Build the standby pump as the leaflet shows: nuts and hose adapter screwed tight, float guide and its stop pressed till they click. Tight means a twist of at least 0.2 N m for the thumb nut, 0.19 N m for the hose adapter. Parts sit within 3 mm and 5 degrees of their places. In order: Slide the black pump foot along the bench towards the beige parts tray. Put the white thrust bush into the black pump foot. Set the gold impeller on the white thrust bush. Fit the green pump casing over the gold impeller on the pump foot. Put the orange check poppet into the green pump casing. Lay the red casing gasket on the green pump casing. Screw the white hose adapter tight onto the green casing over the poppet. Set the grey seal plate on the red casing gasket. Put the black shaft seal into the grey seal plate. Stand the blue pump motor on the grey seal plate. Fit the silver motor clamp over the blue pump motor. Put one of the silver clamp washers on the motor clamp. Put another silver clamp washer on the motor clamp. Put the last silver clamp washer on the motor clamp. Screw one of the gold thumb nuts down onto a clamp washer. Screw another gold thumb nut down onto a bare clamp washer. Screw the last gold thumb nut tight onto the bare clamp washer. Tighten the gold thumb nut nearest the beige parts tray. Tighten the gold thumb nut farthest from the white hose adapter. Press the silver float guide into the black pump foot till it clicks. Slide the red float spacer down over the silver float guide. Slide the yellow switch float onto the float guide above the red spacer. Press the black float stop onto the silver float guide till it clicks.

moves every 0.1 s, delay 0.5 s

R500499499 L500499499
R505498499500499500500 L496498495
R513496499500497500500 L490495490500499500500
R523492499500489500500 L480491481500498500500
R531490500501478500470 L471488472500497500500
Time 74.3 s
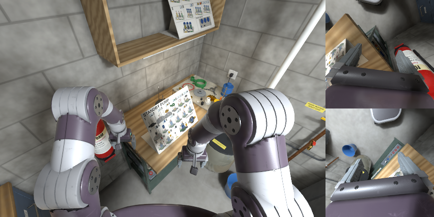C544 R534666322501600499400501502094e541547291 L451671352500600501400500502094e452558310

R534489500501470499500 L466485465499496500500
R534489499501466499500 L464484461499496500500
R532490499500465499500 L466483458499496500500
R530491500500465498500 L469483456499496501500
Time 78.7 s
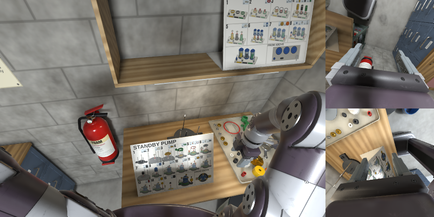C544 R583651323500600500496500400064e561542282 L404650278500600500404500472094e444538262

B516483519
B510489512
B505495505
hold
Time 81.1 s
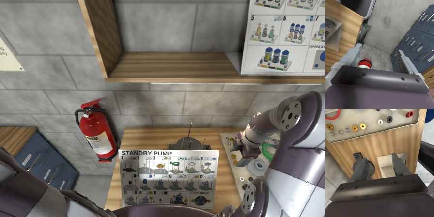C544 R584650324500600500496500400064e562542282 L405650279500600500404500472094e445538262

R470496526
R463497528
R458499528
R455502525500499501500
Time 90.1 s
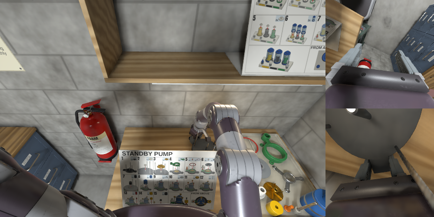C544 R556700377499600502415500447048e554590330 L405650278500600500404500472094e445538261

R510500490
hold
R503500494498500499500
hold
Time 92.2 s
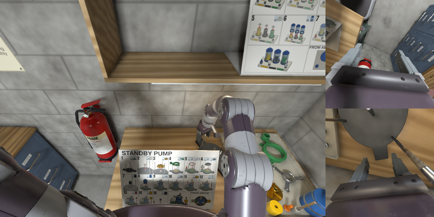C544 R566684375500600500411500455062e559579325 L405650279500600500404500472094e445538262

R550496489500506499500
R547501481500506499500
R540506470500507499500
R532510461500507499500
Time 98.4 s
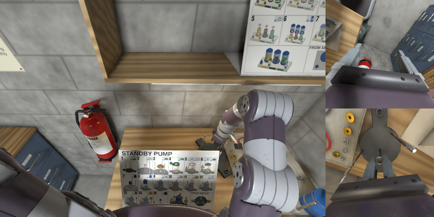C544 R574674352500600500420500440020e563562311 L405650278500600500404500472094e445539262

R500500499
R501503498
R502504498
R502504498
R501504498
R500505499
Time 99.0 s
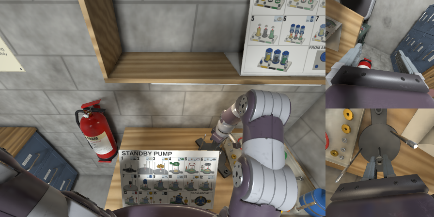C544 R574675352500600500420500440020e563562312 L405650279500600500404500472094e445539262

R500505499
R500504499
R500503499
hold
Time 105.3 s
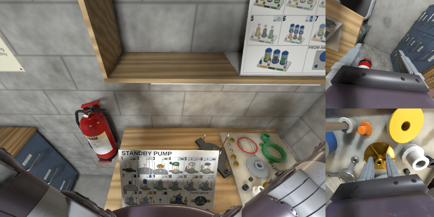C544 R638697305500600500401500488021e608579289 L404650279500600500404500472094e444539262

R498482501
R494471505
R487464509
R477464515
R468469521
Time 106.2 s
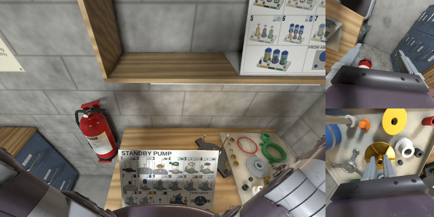C544 R633683309501600500401501488021e599567289 L404650279500600500404500472094e444539262

R457489530500480501500
R457492530500474501500
R457494530501469501500
R457495530501467501500
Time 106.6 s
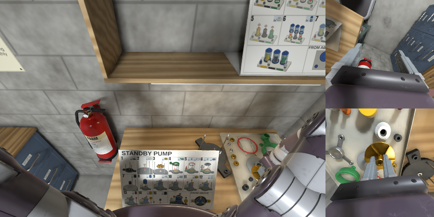C544 R617674320501600500401501484021e587560294 L405650279500600500404500472094e445539262

R457497530500468500500
R458499529500470500500
R460500527501475501500
R464500525501482501500
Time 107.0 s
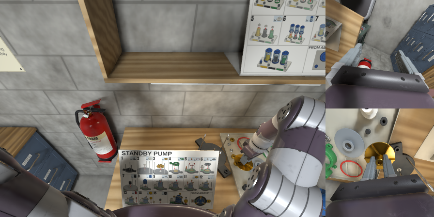C544 R599671333501600499414500450021e576557300 L405650279500600500404500472094e445539262

R473500518501490501500
R483500512
R492500505
R497499501500500500500
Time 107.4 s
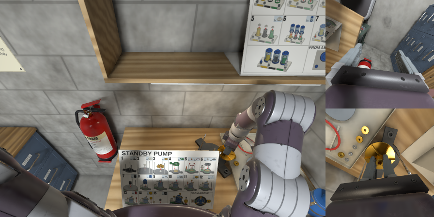C544 R581671346501600499443500418021e566559306 L405650279500600500404500472094e445539262

R499498499
R500498499
hold
hold
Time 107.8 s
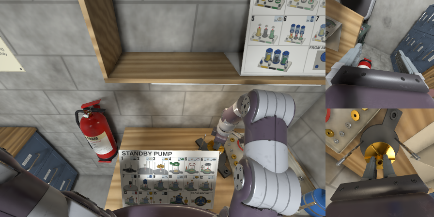C544 R574672352500600500450500413021e562560309 L405650278500600500404500472094e445539262

R501499499
R501502499
R502504498
R502504498
R501504499
R500504499
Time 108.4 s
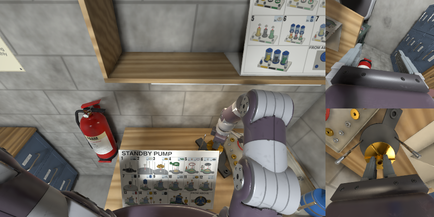C544 R573672352500600500451500413021e562561310 L405650279500600500404500472094e445539262

R500504499
R500502499
R500500499
hold
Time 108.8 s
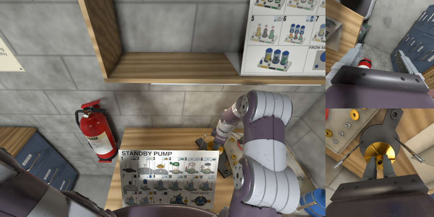C544 R574674352500600500450500413021e563562311 L405650279500600500404500472094e445539262

hold
hold
hold
R500498498
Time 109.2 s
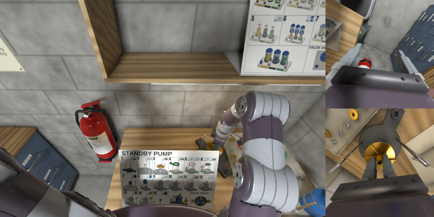C544 R574676352500600500451500413021e563563311 L405650278500600500404500472094e445539262

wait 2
R500504498
R500511498
R500519498
R500524499
R500522499
R500516499
R500511498
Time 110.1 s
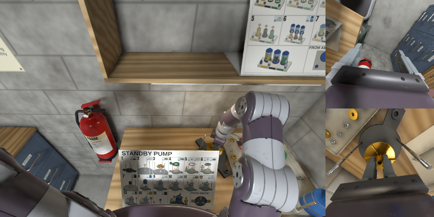C544 R574678352500600500451500413021e563564312 L405650279500600500404500472094e445539262

R499508498
hold
R500500498
hold
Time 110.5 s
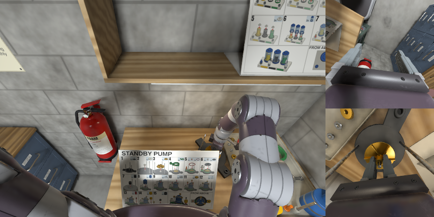C544 R574688352500600500451500413021e564571317 L405650278500600500404500472094e445539262

hold
R500498499
hold
hold
hold
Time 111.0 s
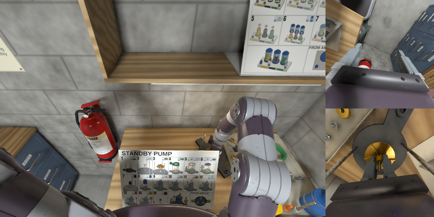C544 R574690351500600500451500413021e565573318 L405650278500600500404500472094e445539262

R500499499500500500512
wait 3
R500496499
R500488499
R502478498500499500500
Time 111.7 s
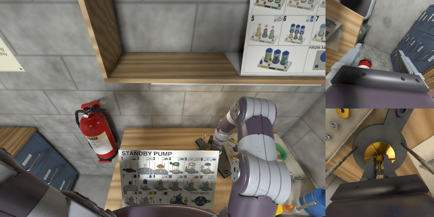C544 R574690352500600500451500413033e565573318 L405650279500600500404500472094e445539262

R505467496500497500500
R512463494500495500500
R523469491500492500500
R534480488500489500496
R544493486500485500500
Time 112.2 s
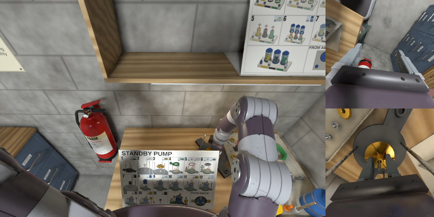C544 R574687351500600500451500413033e564569316 L405650278500600500404500472094e445539262

R549501488500482499500
R550507492499481499500
R549510495499481499500
R547512498500481499500
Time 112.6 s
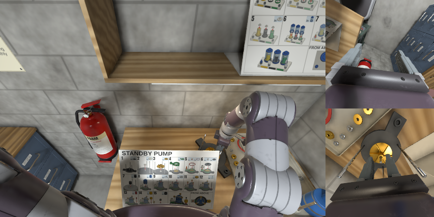C544 R582673349500600501459501409033e568561308 L405650279500600500404500472094e445539262

R547513500500481499500
R548513502501481499500
R550514502501482499500
R552514501500482498500
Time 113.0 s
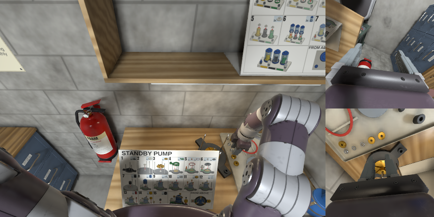C544 R602674345499600500485500401029e580565307 L405650279500600500404500472094e444539262

R553513500500484498500
R552510499501488499500
R545507498501492499500
R533504498
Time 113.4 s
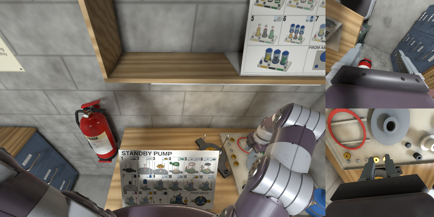C544 R622680345499600500513500401029e593575307 L405650279500600500404500472094e444539262

R520502498
R508500499500499499500
R501499499
hold
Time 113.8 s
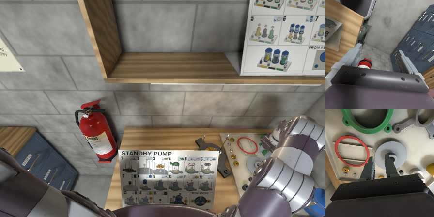C544 R644685345499600500533500406029e604589307 L404650279500600500404500472094e444539262

hold
hold
hold
B500493500
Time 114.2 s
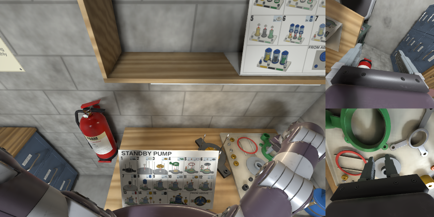C544 R652686345499600500536500407029e606594306 L404650279500600500404500472094e444539262

B499479500
B498465500
B497459500
B497463500
B498477500
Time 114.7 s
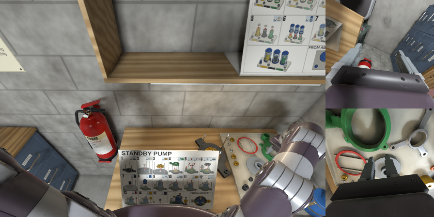C544 R652686344500600500536500407029e607593306 L405650279500600500404500472094e445539262

hold
hold
hold
hold
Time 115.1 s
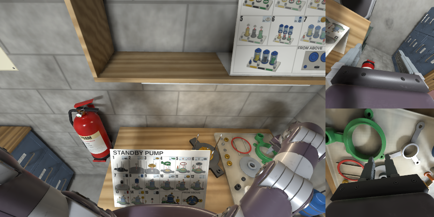C544 R652686344499600500536500407029e607594306 L405650279500600500404500472094e446539262

hold
hold
hold
hold
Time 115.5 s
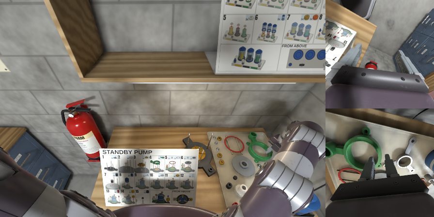C544 R651685345500600500536500407029e607593306 L404651279500600500404500472094e444539262

hold
hold
R495498496
R489496494
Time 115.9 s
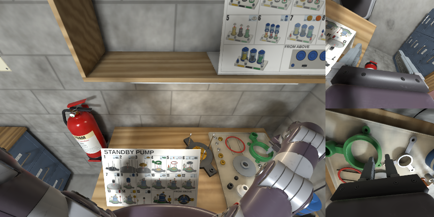C544 R651686344499600500536500407029e605594306 L404650279499600500404499472094e443539262

R487493491
R489492489
R497493490
R506495493
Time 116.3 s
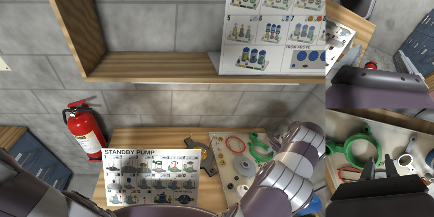C544 R651686344500600500536500407029e606592306 L405650279500600500404500472094e445539262

R509501501
R509505508
R506505512
R503504511
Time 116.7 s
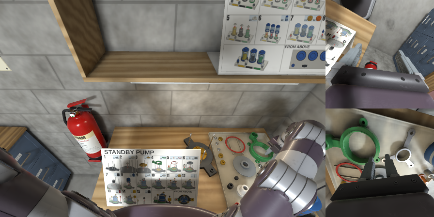C544 R647684341500600500536500407029e604586304 L405650279500600500404500472094e445539262

R500502506
hold
R499499499
hold
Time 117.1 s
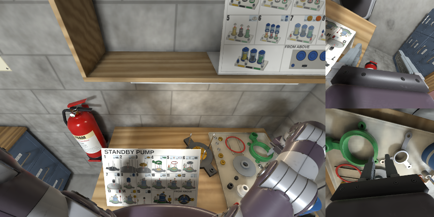C544 R651685342499600500536500407029e606591305 L404650279500600500404500472094e444539262

R500500500
R502505499500502499500
R503510498500504499500
R503516498500503500500
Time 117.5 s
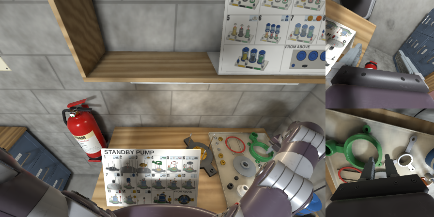C544 R651686345500600500536500407029e606593306 L404650279500600500404500472094e444539262

R501520498
R500518499
R499513500
R498506499
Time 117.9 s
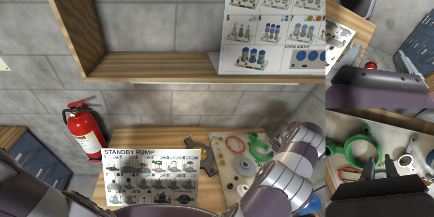C544 R652687344500600500534500406029e607595306 L404650279500600500404500472094e444539262

R499501499
hold
R499499499501501500471
hold
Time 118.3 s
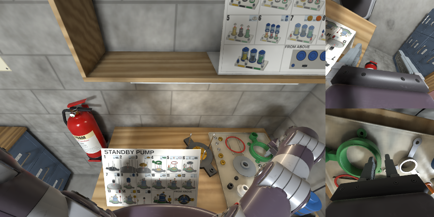C544 R653696344500600499532500405029e608602307 L404650279500600500404500472094e444539262

R499499499500500500500
hold
hold
hold
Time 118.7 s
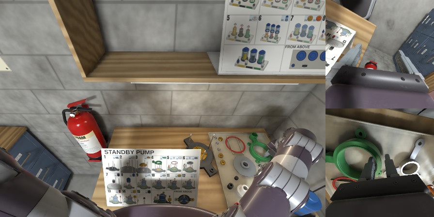C544 R653697344500600500532500405029e608602307 L404650279500600500404500472094e444539262

R499491499
R499483499
R500478500
R499479500
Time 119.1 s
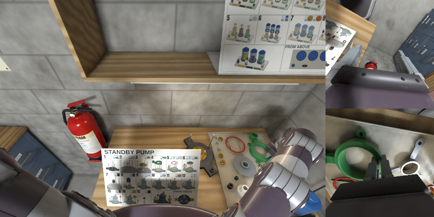C544 R653697344500600500531500405013e608602307 L404650279500600500404500472094e444539262

R499486500
hold
hold
R492494500
